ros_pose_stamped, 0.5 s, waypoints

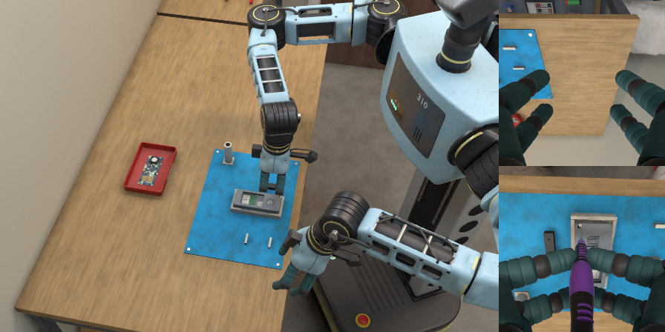R 412 -36 85, 2 0 -100, 45 89 1, 3, tips 18 -10 107, 19 9 108, -19 5 109, -19 -5 109. L 479 233 178, 31 -17 -94, 49 87 0, 58, tips 19 37 131, 19 -36 131, -19 -37 131, -19 36 131. Base. Camera 707 680 1135, -19 -59 -79, -95 31 0
right_pose: {position: {x: 0.4117, y: -0.0361, z: 0.0847}, orientation: {x: 0.234, y: 0.972, z: 0.004, w: 0.008}}
right_gripper: {position: 0.0030}
right_thumb: {thumb_x: 0.0182, thumb_y: -0.0098, thumb_z: 0.1072}
right_index: {index_x: 0.0186, index_y: 0.0094, index_z: 0.1077}
right_middle: {middle_x: -0.0186, middle_y: 0.0047, middle_z: 0.1091}
right_ring: {ring_x: -0.0186, ring_y: -0.0046, ring_z: 0.1093}
left_pose: {position: {x: 0.4787, y: 0.2326, z: 0.1775}, orientation: {x: 0.248, y: 0.952, z: -0.044, w: 0.172}}
left_gripper: {position: 0.0577}
left_thumb: {thumb_x: 0.0186, thumb_y: 0.0375, thumb_z: 0.1314}
left_index: {index_x: 0.0186, index_y: -0.0364, index_z: 0.1310}
left_middle: {middle_x: -0.0186, middle_y: -0.0368, middle_z: 0.1311}
left_ring: {ring_x: -0.0186, ring_y: 0.0365, ring_z: 0.1311}
base: {forward: 0.0000, left: 0.0000, turn_left: 0.000}

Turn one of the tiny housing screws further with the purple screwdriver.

right_pose: {position: {x: 0.4112, y: -0.0364, z: 0.0784}, orientation: {x: 0.234, y: 0.972, z: 0.002, w: 0.012}}
right_gripper: {position: 0.0000}
right_thumb: {thumb_x: 0.0174, thumb_y: 0.0002, thumb_z: 0.0993}
right_index: {index_x: 0.0256, index_y: -0.0066, index_z: 0.0937}
right_middle: {middle_x: -0.0186, middle_y: -0.0127, middle_z: 0.0918}
right_ring: {ring_x: -0.0186, ring_y: 0.0126, ring_z: 0.0919}
left_pose: {position: {x: 0.4788, y: 0.2328, z: 0.1775}, orientation: {x: 0.249, y: 0.952, z: -0.044, w: 0.172}}
left_gripper: {position: 0.0580}
left_thumb: {thumb_x: 0.0185, thumb_y: 0.0371, thumb_z: 0.1316}
left_index: {index_x: 0.0186, index_y: -0.0368, index_z: 0.1311}
left_middle: {middle_x: -0.0186, middle_y: -0.0371, middle_z: 0.1311}
left_ring: {ring_x: -0.0186, ring_y: 0.0368, ring_z: 0.1311}
